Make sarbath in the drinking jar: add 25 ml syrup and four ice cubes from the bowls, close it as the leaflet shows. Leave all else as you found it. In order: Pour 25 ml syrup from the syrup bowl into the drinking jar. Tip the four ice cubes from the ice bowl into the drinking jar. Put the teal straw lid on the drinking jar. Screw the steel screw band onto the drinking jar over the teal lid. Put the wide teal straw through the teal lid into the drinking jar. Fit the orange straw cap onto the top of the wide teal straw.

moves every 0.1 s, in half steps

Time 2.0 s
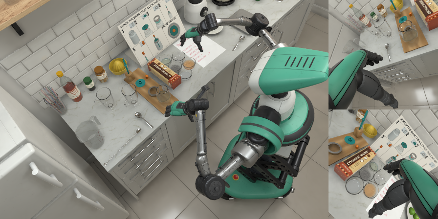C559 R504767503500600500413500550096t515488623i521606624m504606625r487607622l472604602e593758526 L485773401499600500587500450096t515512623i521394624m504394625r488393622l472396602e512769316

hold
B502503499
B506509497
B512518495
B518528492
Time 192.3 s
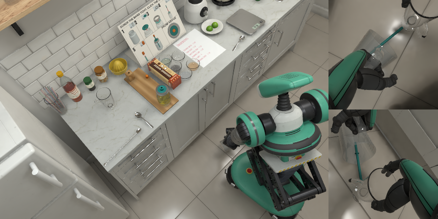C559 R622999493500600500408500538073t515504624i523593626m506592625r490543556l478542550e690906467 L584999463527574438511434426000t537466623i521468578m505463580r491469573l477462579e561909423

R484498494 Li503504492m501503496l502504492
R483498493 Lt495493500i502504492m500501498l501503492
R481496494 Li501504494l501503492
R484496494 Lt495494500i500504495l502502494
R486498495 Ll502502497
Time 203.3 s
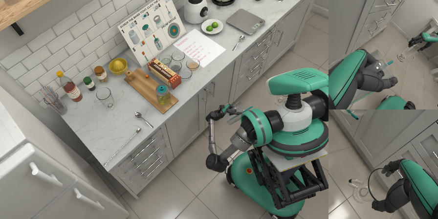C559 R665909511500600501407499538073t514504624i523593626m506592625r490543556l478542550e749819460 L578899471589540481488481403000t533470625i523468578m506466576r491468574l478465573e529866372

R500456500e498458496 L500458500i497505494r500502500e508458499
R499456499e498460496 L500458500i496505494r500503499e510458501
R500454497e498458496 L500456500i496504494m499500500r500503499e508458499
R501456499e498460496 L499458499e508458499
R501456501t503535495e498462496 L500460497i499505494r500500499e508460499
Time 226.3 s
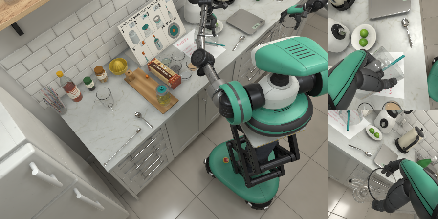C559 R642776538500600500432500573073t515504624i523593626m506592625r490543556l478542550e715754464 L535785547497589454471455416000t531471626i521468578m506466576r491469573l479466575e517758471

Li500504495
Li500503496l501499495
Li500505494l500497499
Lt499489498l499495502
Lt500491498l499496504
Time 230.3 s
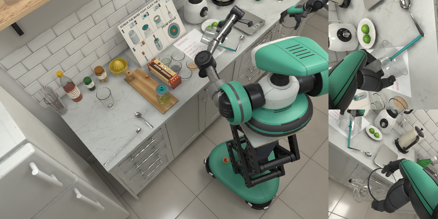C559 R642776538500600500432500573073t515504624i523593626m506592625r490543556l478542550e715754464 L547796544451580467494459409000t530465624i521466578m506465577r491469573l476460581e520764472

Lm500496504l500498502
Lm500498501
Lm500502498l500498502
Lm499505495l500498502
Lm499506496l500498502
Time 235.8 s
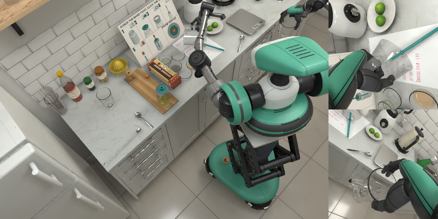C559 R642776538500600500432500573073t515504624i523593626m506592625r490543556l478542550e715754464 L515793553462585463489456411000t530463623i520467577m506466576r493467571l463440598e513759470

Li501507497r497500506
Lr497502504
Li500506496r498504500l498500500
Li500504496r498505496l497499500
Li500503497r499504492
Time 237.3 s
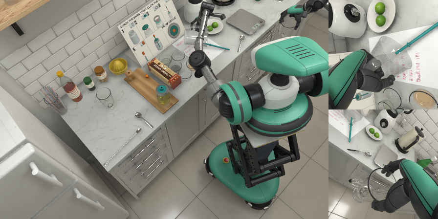C559 R642776538500600500432500573073t515504624i523593626m506592625r490543556l478542550e715754464 L515793553462585463490456411000t530463623i521467577m506466576r490466580l462438598e513759470

Li500504497r498505494l497499500
Li500503497r499503491
Lr501502490
Li500506495r504501492
Li500506497r503499494
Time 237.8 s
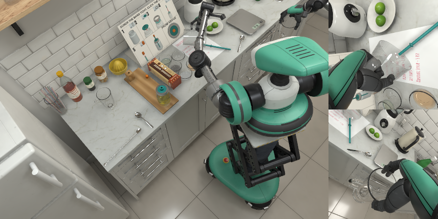C559 R642776538500600500432500573073t515504624i523593626m506592625r490543556l478542550e715754464 L515793553462585463489456411000t530462623i521466577m506466576r490471570l460436598e513759470

Lr503496499
Li501507497r501495504
Lr500496506
Lr498498509
Lr497499507
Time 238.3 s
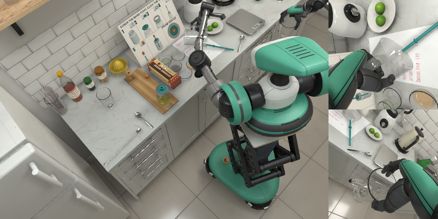C559 R642776538500600500432500573073t515504624i523593626m506592625r490543556l478542550e715754464 L515793553462585463489456411000t531463623i521467577m506466576r492466573l460436598e513759470

Li499506496r498502504
Li499504496r498506498
Li499504497r498505496l497500500
Lr499504493
Lr501502490
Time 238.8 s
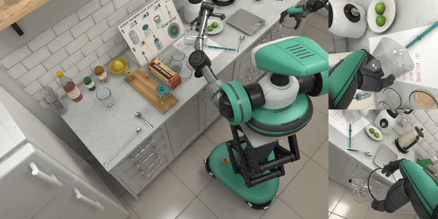C559 R642775538500600500432500573073t515504624i523593626m506592625r490543556l478542550e715754464 L515793553462585463490456411000t530463623i521467577m506466576r489470576l459435599e513759470

Li500506496r504501490
Li501506497r504500493
L501494499500500497500r503497497
L503488497500500494500r501496502
L505480497498500490500r499496506
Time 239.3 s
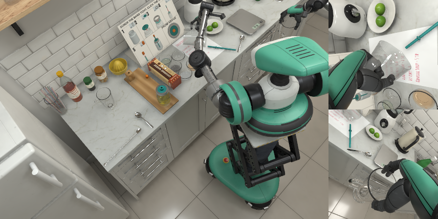C559 R642776538500600500432500573073t515504624i523593626m506592625r490543556l478542550e715754464 L515792553463585463489456411000t531463623i521467577m506466576r493468569l459435599e513759470

L508474497496500486500r498498509
L511470497495500485500t500489497i500506497r497498509
L515466495495500482500i499505496r497500506
L514474496496500486500i499504497r498503501
Lr499505495l498500500
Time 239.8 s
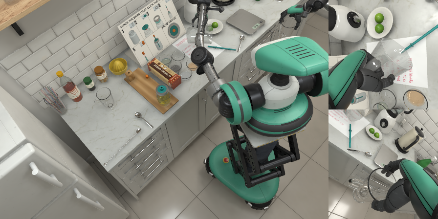C559 R642775538500600500432500573073t515504624i523593626m506592625r490543556l478542550e715754464 L519786552475588459483455413000t530462623i521467577m506466576r489466580l459435599e516754471

Li500504497r501504492
L500498497i500504497r503502490
Lr504502490
Lr504500492
Lr503499496
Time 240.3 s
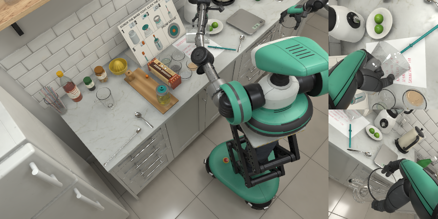C559 R642775538500600500432500573073t515504624i523593626m506592625r490543556l478542550e715754464 L519786552476588459482455413000t530461622i521466577m506466576r493471568l458434599e516754471

L504494498500500497500t501490497r500497502
L508490497500500494500r497497507
L514480494498500490500i500506497r496498509
L519474493496500486500i500506496r497498509
L524468492495500482500i500505497r497499507
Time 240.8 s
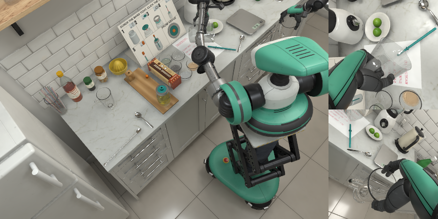C559 R642775538500600500432500573073t515504624i523593626m506592625r490543556l478542550e715754464 L522782551482589458479454413000t531461622i521467577m506466576r490467577l458434599e518752472

L517476493496500486500i500504497r498502502
Lr500505495
Lr503503492
Lr503502490
Lr504501490
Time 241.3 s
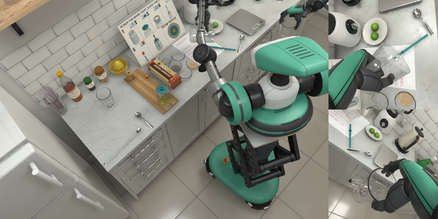C559 R642776538500600500432500573073t515504624i523593626m506592625r490543556l478542550e715754464 L524780550488589456476454414000t531461622i521466577m506466576r491470573l458434599e519751472

L497496495500498497500i500506496r504500492
L492492491501496493500i500505496
L485484487501492487500i500504497r500498502
L479480481500488484500t501490497i500506496r496498508
L473476476500484479500i500505496r496499509
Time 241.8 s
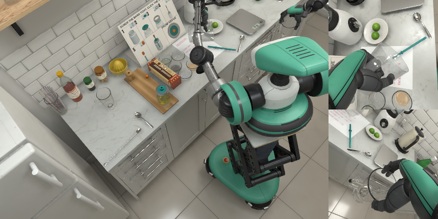C559 R642776538500600500432500573073t515504624i523593626m506592625r490543556l478542550e715754464 L522777548497590456477456413000t531461622i521467577m506466576r493469570l458434599e514752470

L469474472501482474500i500504497r497498509
L467470471501482472500r497498508
L467470471501482472500i500505496r498500503
L467470471501480472500i500506497r500502496
L467472471500480473500r503503491
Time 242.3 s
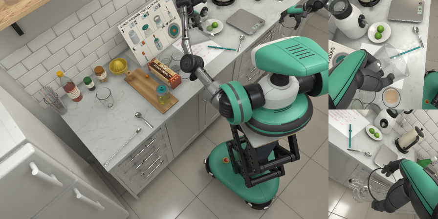C559 R642775538500600500432500573073t515504624i523593626m506592625r490543556l478542550e715754464 L515770541527587459482463409000t531460622i521466577m506466576r488467580l458434599e502757464

L470474473500484476500r503502490
L476478479502488480500r504501490
L485484484502490486500i499506497r504500492
L489490488499494492500r503501496
Lr500501502l498499500
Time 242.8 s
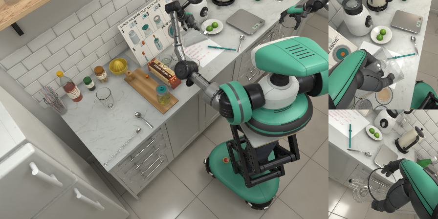C559 R642775538500600500432500573073t515504624i523593626m506592625r490543556l478542550e715754464 L510765536545582464487466407000t531460622i521467577m506466576r494469567l458434599e495760459

Lm499499500r496500507l496498500
L500498500500500500500i500507497m499499500r496498509
Lm500499500r497498510l496498500
Li501507497r498497508
Lm501500500r499499502l498500500
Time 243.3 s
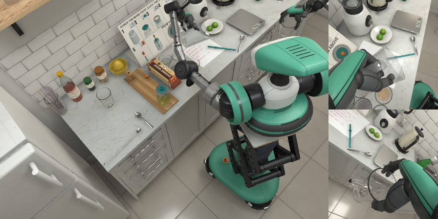C559 R642775538500600500432500573073t515504624i523593626m506592625r490543556l478542550e715754464 L510765536545581463487465407000t531461622i521467577m505465577r490468580l455430599e495760459

Lm501501500r501501495
Lm501502500r502502493
Li500507497m501502499
Li499506497m500502499r501501496
Lt500489497m500500499r500501498
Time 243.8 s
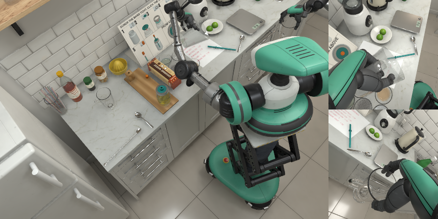C559 R642775538500600500432500573073t515504624i523593626m506592625r490543556l478542550e715754464 L510765536545581463487465407000t531461622i521467577m507467576r491469574l455430599e495760459

Li498506497m499499500
hold
Lm499498501
Lr500500501
Li500507497m500498501r500499501
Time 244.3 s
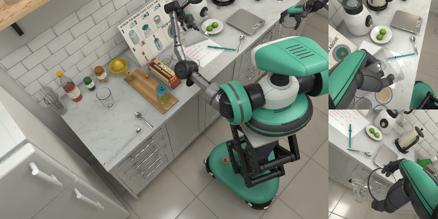C559 R642775538500600500432500573073t515504624i523593626m506592625r490543556l478542550e715754464 L510765536545581463487465407000t530461622i520467577m506466577r491469573l455430599e495760459

L501498499i501507497r500499502
R501494499 L504496498503498497500i502507497
R501488499 L508492497504494496500i502507497r501500500
R501480499 L514484496506490490500m500501499r501500498
R501474499 L523478499508488485500m500502498r501501497
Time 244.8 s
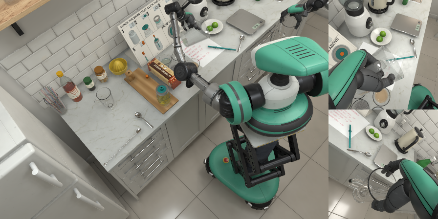C559 R642774538500600500432500573073t515504624i523593626m506592625r490543556l478542550e715754464 L512764536550580467489468406000t532461622i522467577m506465577r491468574l455430599e494763458

R503468500 L531472498512482481500i499507497r500502496
R506464500 L538468496514478475500i498506497m500502498r499502497
R504466498 L542466495517476472500i497506497m500501499r498502499l498500500e480544471
R504470498 L544466493517474472500m500499500r498501501l497499500
R501476499 L543466488515474471500m500498502r499499503l496498500
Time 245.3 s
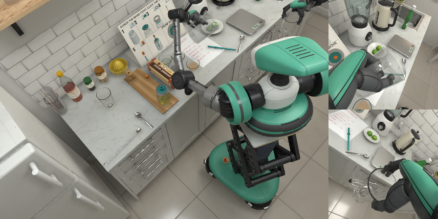C559 R643766539500600500432500573073t515504624i523593626m506592625r490543556l478542550e713755468 L523756536570570489503482402000t530461622i520467577m506467575r490470572l455430599e490773452

R501484499 L543470482517474469500m500496503r500498504l496498500
L541474475518474471500i500507497m500496503r501496504l496498500
R500494500 L539476468517474472500i501507497m500496503r502497503l497498499
L539478462517476472500i502507497m500499501r503498500l497498499
L539480459517476469500i503507497m500501499r502500497l497498499
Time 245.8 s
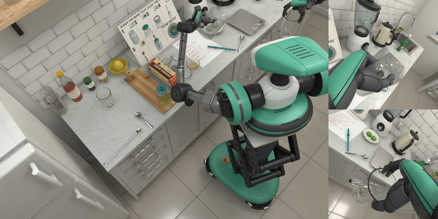C559 R643764539500600500432500573073t515504624i523593626m506592625r490543556l478542550e713756469 L535748530585549517523494403000t531462622i521467577m506463579r492466577l451425599e487788441

L537482461515476471500m501504496r500503495l497498500
L536484462515476474500i501507497m501505495r498504494l497498500
R501498499 L532486467514480478500i499507497m500505495r497505495l497498499
L527488473512484481500i498506497m499503496r497505496l496497499
L519490482508490485500i496506497m499500500r497503499
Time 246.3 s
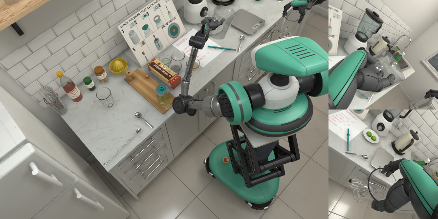C559 R644764539500600500432500573073t515504624i523593626m506592625r490543556l478542550e713756469 L545744522588526540541499409000t532462622i521467577m506469573r490471571l448422598e489799431

L512492487505494491500i496506497m500497502r499500502l497498500
L505496494504498496500m500497503r502497504l498498500
Li498506497m500495505r503495504l498498499
Lt503488496i500507497m500495505r502494503
Li502507497m500495505r502494501l498499500
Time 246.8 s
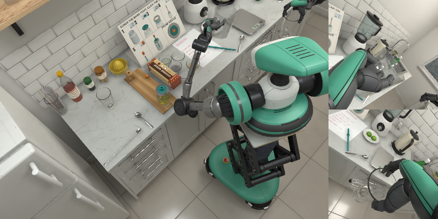C559 R644764539500600500432500573073t515504624i523593626m506592625r490543556l478542550e713756469 L546743521588520543543500410000t529462622i520467577m506464578r491467575l446419597e490801430

hold
hold
R500496497 Li500504496m500504495r498506497l500499500
Li499505495m500505495r498507498l499498500
Lm500505495
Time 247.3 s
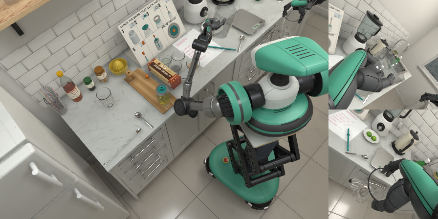C559 R644764539500600500432500573073t515504624i523593626m506592625r490543556l478542550e713755469 L546743521588521542543500410000t532461622i521467577m506465577r491469574l444417597e490801430

Lt499489497i498506496m500504494r497506497l498497499
Li498506497
Lm500501497r499502496l498497499
B500502502
Li501505495m500495506r503494502 B501508509
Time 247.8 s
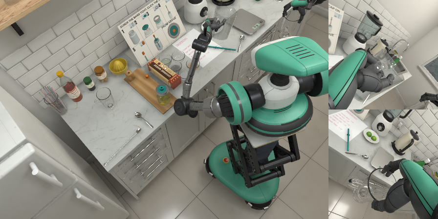C559 R643764539500600500432500573073t515504624i523593626m506592625r490543556l478542550e712755469 L546743521588521543543500410000t530461622i520467577m506469572r489473570l441413596e490801430

Rt501535496i498483501m501484498 Li502506496r503494502l499499499 B501518519
Li503506497r502494502l499498499 B502529530
L487500494m500495505r501495503 B502539540
R487494494t503537495i498483501 Lm500497503r500497504l499498500 B502547548
Lt499490497i500506497m500499501r499500504l499499500 B502553555
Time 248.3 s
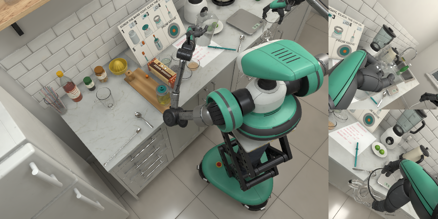C559 R612764539499600500423500564073t513504624i523593626m507592625r490543556l478542550e689755477 L517743509582521553554500416000t531461622i522467577m506462580r492466574l440411595e472801412

B502558561
Li498504496m500504495r499504497 B501562565
Li497505495m500504494l499499499 B501564567
Li497506496m500504494l498498499 B501564567
Rt504538494m500483497 Li497506497m500504493r500500499l498497499 B502562564
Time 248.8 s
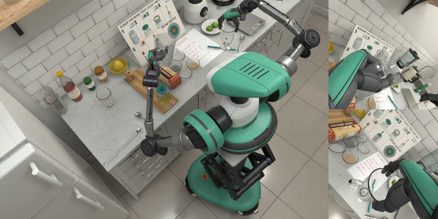C559 R550764527500600500410500544073t513504624i523593626m507592625r490543556l478542550e640755486 L465743477568521571572500431000t529461622i520467577m506467575r491469573l438409594e445801372

Lt501491497i499506497m500502496 B502557560
Li500507497m500499500l499498499 B502551554
B502544547
B502536538
B501527528
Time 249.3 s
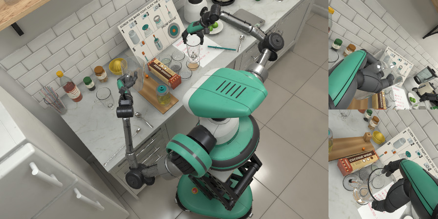C559 R504764508500600500404500527073t514504624i523593626m507592625r490543556l478542550e601755485 L431743442553520582584500446000t529462622i520468577m506467573r491469573l436406593e430801336

B501516516
hold
hold
hold
hold
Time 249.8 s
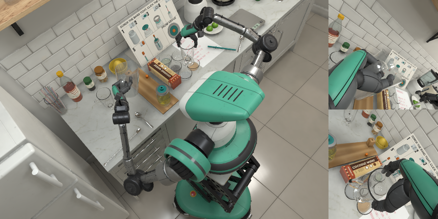C559 R499765505500600500403500524073t514504624i523593626m506592625r490543556l478542550e595755484 L427743438551521584585500448000t529462622i520468577m506467573r491469573l436406593e429801331

Li501504495m500497505l499499499
Li502505494m500496508l498498499
Lm500496508l498498498
Lm500497506l499498499
Li501505495m500499501
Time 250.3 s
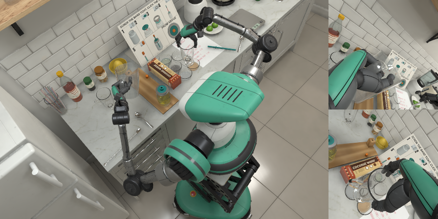C559 R499764505500600500403500524073t514504624i523593626m506592625r490543556l478542550e595755484 L427743437551521584585500448000t531461621i522468577m506463582r491469573l434404591e429801331

Lt499491498i500506496m500502497l500499500
hold
L496500496500498500500
L493500493500494500500
L487504491501486501500
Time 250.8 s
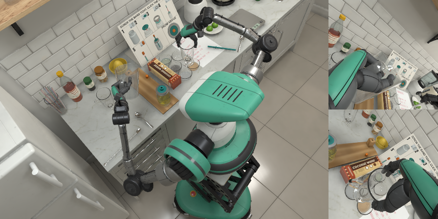C559 R499764505500600500403500524073t514504624i523593626m506592625r490543556l478542550e595755484 L426743437549521584586500450000t530462622i521468577m506465579r491469573l434403590e429801330

L478506486501478501500
L468510482501472501500
L459512477500466503500
L455514476500460503500
L452516476502456504500
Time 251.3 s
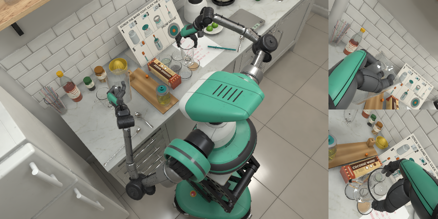C559 R499764505500600500403500524073t514504624i523593626m506592625r490543556l478542550e595755484 L416746432524521595597502475000t530462622i521468577m506465579r491469573l434403590e432804326

L452516476503456503500
L452516476501456501500
L453518477500456503500
L453518477500456503500
Rt504537495i498482501 L455522479501456501500
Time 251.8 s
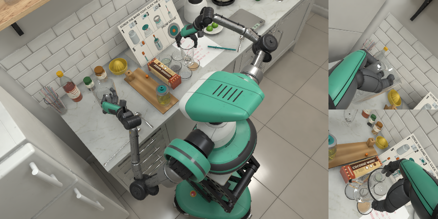C559 R499764505500600500403500524073t514504624i523593626m506592625r490543556l478542550e595755484 L401751426485519597599505514000t530462622i521468577m506465579r491469573l434403590e435808327

L458524478503456503500e509512516
L460526478500456503500e509512516
L463528478500454503500e510512522
L468530479500454503500
L470534479500456503500
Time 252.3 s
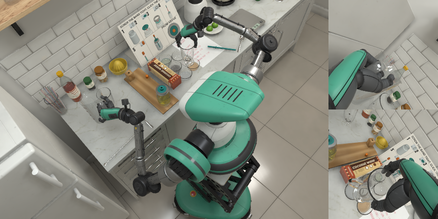C559 R499764505500600500403500524073t515504624i523593626m506592625r490543556l478542550e595755484 L390757421451517586587506548000t530462622i521468577m506465579r491469573l434403590e438812332

L470532479500456503500
L469532481501456501500
L469532481501456501500e503502532
L469534481500456503500
L472536483500458503500
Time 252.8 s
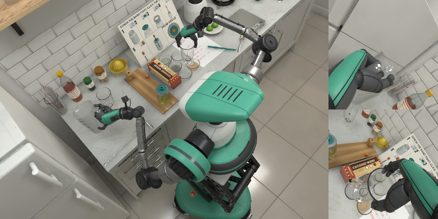C559 R499764505500600500403500524073t515504624i523593626m506592625r490543556l478542550e595755484 L380766414419514557558507581000t530462622i521468577m506465579r491469573l434403590e440814340

L475538486500460503500
L478542489500462503500
L483546493500464503500e524510545
Rt502537494m500483498 L487548497501466501500e536516550
L493552499501470501500e531512543
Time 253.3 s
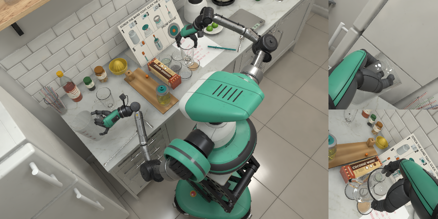C559 R499764505500600500403500524073t515504624i523593626m506592625r490543556l478542550e595755484 L373778410404512527527507596000t530462622i521468577m506465579r491469573l434403590e446816351

L496546502500476503500e525506535
L497538500499482501500e520504529
L497526500500486500500
L499518499500490500500
hold
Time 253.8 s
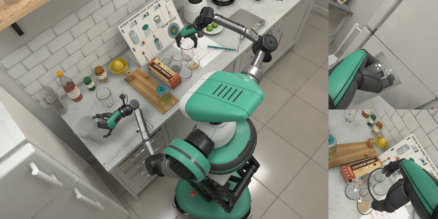C559 R499764505500600500403500524073t515504624i523593626m506592625r490543556l478542550e595755484 L372787410401510511512507599000t530462622i521468577m506465579r491469573l434403590e450817357

L500502500
hold
L501498499
hold
Rt501537494i499482501 L498500496
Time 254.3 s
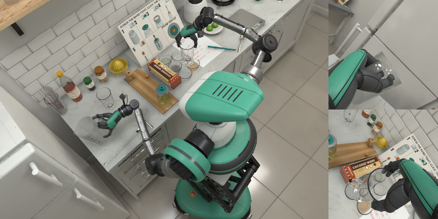C559 R499764505500600500403500524073t515504624i523593626m506592625r490543556l478542550e595755484 L372787410401510510511507599000t530462622i521468577m506465579r491469573l434403590e450817357

L496504496
L491508492
L487512488
L484514485
L482516487
